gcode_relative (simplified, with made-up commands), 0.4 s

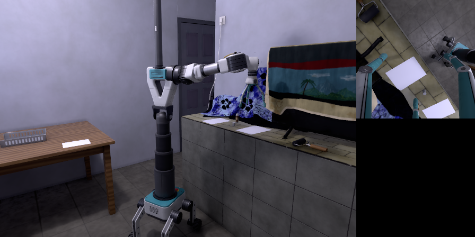R 290 -570 1119, 0 0 -100, 0 100 0, 175, tips 0 -96 200, 83 48 200, -83 48 200. Base. Camera -1376 -985 1403, 83 51 -22, 52 -85 -2

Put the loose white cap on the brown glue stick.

G91 G1 X0.1 Y-0.1 Z-0.1
M100 (base) -33.8 37.3 13.6
